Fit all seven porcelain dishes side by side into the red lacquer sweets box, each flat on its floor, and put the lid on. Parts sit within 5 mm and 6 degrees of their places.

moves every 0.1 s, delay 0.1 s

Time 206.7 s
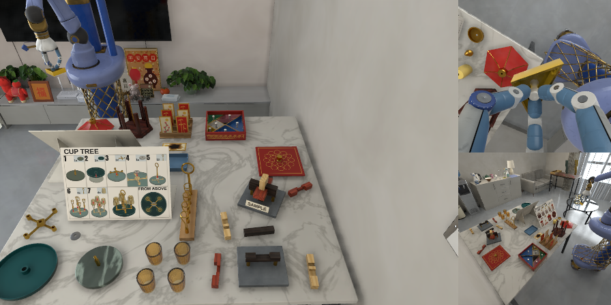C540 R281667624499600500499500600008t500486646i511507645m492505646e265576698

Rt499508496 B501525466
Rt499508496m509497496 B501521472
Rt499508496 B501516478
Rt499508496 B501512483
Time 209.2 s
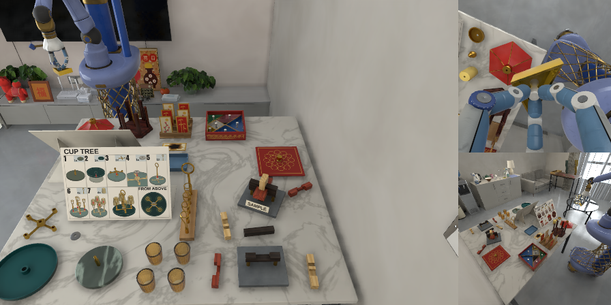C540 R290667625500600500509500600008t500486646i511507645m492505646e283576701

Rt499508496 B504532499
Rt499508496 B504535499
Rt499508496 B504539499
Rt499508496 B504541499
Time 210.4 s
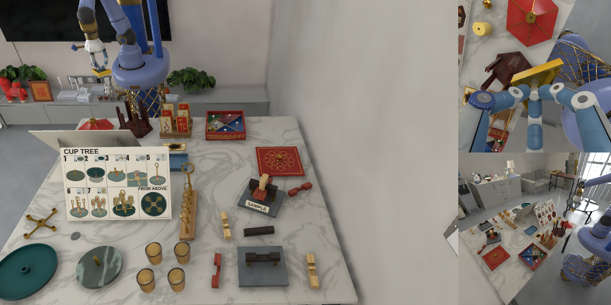C540 R343667621499600500510500599008t500486646i511507645m492505646e336576697

Rt499508496 B507561498
Rt499508496 B507561498
Rt499508496 B507563498
Rt499508496 B506563498
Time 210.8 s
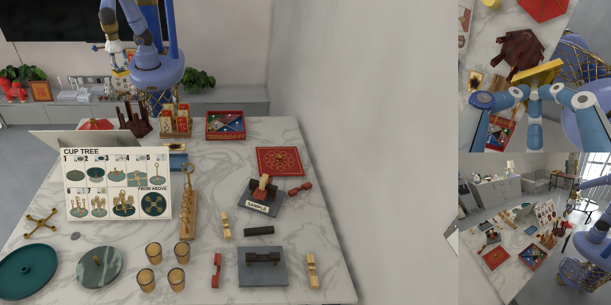C540 R367667619499600500511500599008t500486646i511507645m492505646e361576695

Rt499508496 B506563498
Rt499508496 B507563498
Rt499508496 B507563498
Rt499508496 B507563498
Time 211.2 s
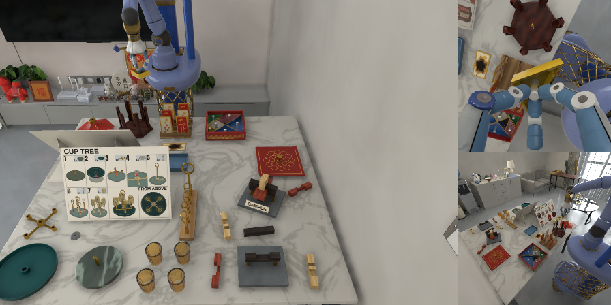C540 R397667617499600500512500599008t500486646i511507645m492505646e394576692

Rt499508496 B507562498
Rt499508496 B507562498
Rt499508496 B506562498
Rt499508496 B506559498
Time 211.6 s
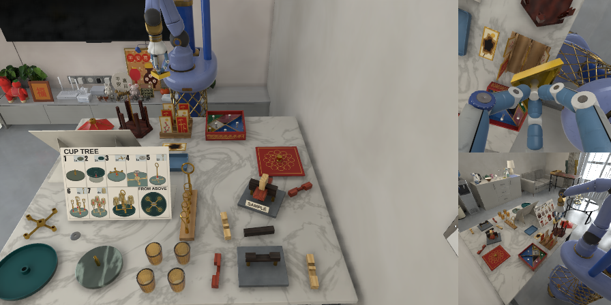C540 R423667614499600500512500599008t500486646i511507645m492505646e420576690

Rt499508496 B506560498
Rt499508496 B506558499
Rt499508496 B506555499
Rt499508496 B506553498
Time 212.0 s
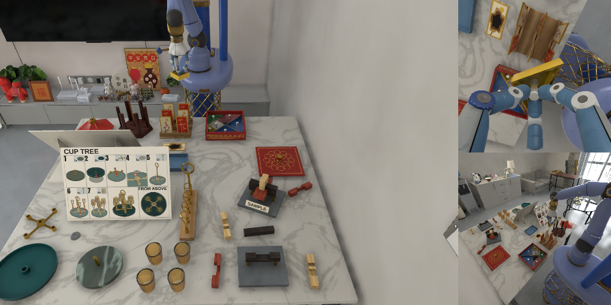C540 R447667612499600500513500599008t500486646i511507645m492505646e445576688

Rt499508496 B505551498
Rt499508496 B505550498
Rt499508496 B505547499
Rt499508496 B505545499
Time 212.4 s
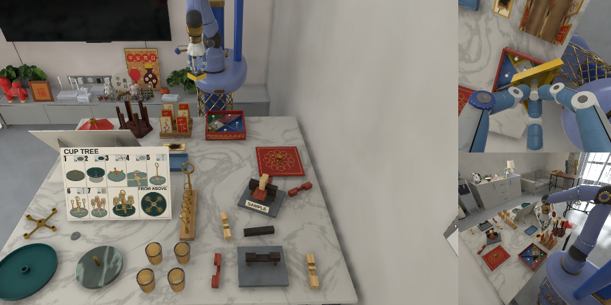C540 R465667610499600500513500599008t500486646i511507645m492505646e460576686

Rt499508496 B504541499
Rt499508496 B504539499
Rt499508496 B504535499
Rt499508496 B504532499
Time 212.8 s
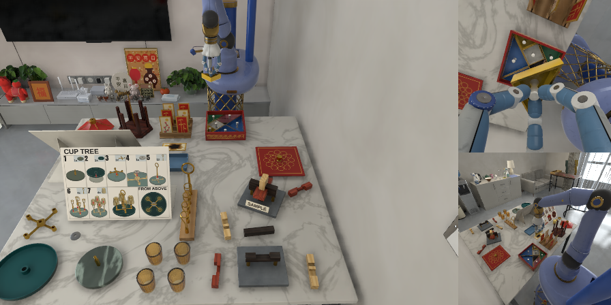C540 R485667608499600500513500599008t500486646i511507645m492505646e482576684

Rt499508496 B503529499
Rt499508496 B502525499
Rt499508496 B502522499
Rt499508496 B502518499
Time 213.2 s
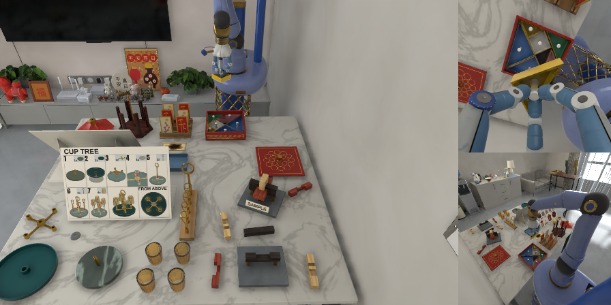C540 R496667607499600500514500599008t500486646i511507645m492505646e493576683

Rt499508496 B502514500
Rt499508496 B501510500
Rt499508496 B501507500
Rt499508496
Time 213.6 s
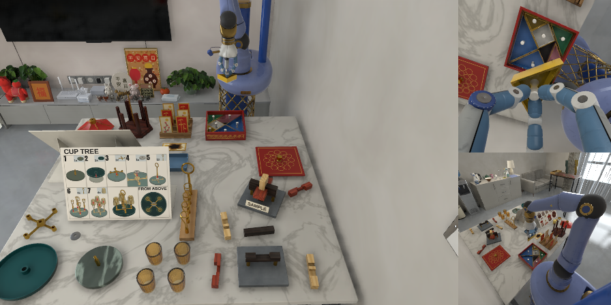C540 R501667606499600500514500599008t500486646i511507645m492505646e497576682

Rt499508496
Rt499508496
Rt499508496
Rt499508496
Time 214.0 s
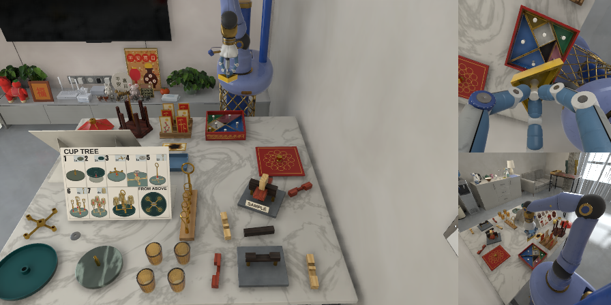C540 R502667606499600500514500599008t500486646i511507645m492505646e498576682

Rt499508496
Rt499508496
Rt499508496
Rt499508496
Rt499508496
Rt499508496
R500502501t499508496
R499507502t499508496e495501499
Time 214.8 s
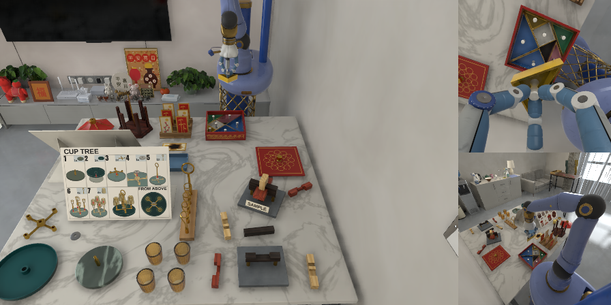C540 R502667606499600500514500599008t500486646i511507645m492505646e498576682

R499514503t499508496e487504498
R498525506500499500500t499508496e478507496
R497536508t499508496e469511493
R496544510500499500500t499508496e463516489
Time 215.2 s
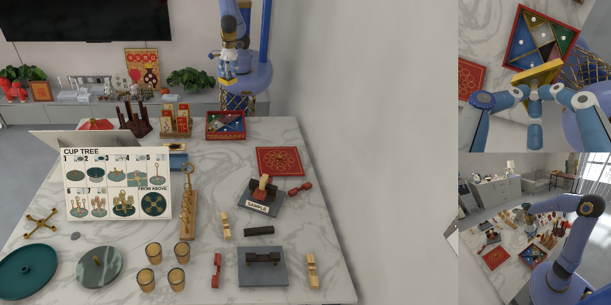C540 R501673608499600500513500599008t500486646i511507645m492505646e492578681

R497549511500499500500t499508496e465518486
R497552512500499500500t499508496e475515482
R497551512t499508496e486511479
R497551513499498501500t499508496e490511476
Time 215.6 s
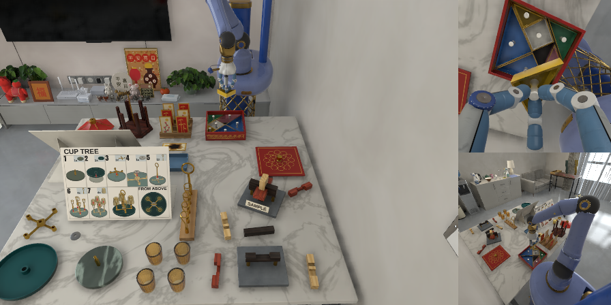C540 R499696613500600501512499599008t500486646i511507645m492505646e477586672

R496551512t499508496e491513472
R497551510t499508496e495514466
R497548508500500500500t499508496e497516464
R498543505t499508496e498518466
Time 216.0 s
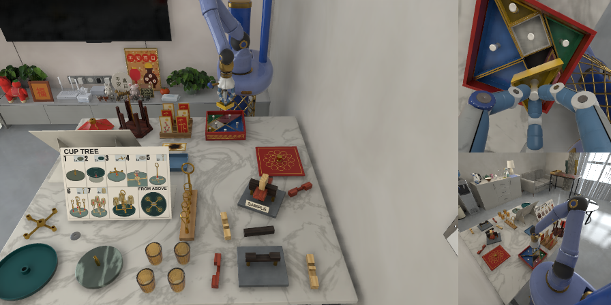C540 R498716617499600501510499599008t500486646i511507645m492505646e474591662

R499535503t499508496e498518470
R499523501t499508496
R499513500t499508496
R499506500t499508496
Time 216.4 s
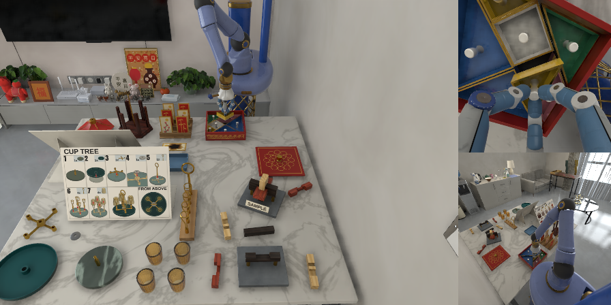C540 R498732619499600501510499599008t500486646i511507645m492505646e472599649

R500501500t499508496
R500499500t499508496
Rt499508496
R499500499500499500500t499508496
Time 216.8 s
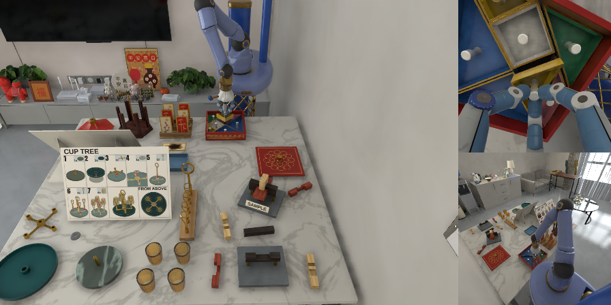C540 R498733619499600501510499599008t500486646i511507645m492505646e472599649

R499502499500499499500t499508496
R499505499t499508496
R498506499500500498500t499508496
R499505499t499508496
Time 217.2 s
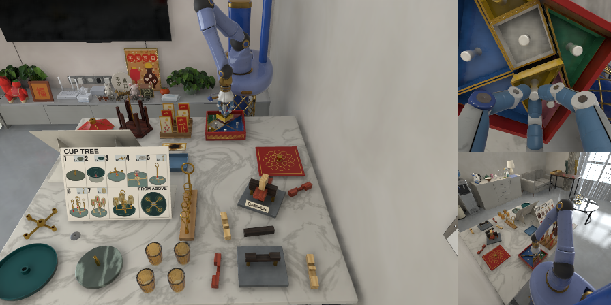C540 R497734618500600501509499600008t500486646i511507645m492505646e471601648

R500505500t499508496
R501505500t499508496
R500505500t499508496
R500505500t499508496
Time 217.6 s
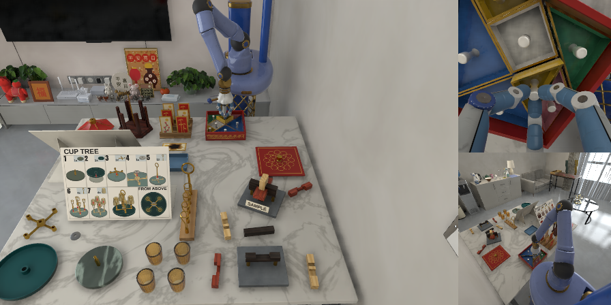C540 R497736618501600501509499600008t500486646i511507645m492505646e470602647

R500506500t499508496
R500506500t499508496
R500505501t499508496
R500505501t499508496
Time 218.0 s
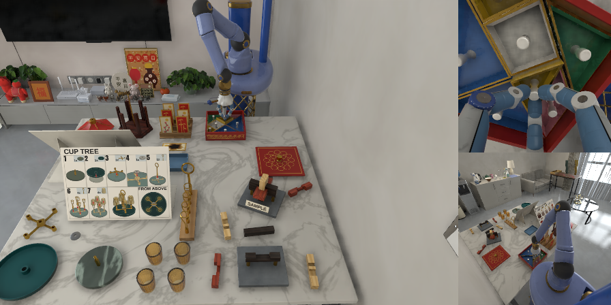C540 R497739618501600501509499600008t500486646i511507645m492505646e470604644

R500506500t499508496
R500506499t499508496
R500505500t499508496
R500504500t499508496
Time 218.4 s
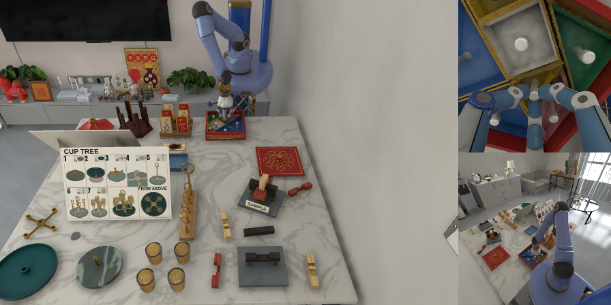C540 R497741618501600501509499600008t500486646i511507645m492505646e469606643

Rt499508496
Rt499508496
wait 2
Rt499504498i494496496m505498498
R500499500t500501500i499500500m501500500
R500498500t500499500i501500500m499500500
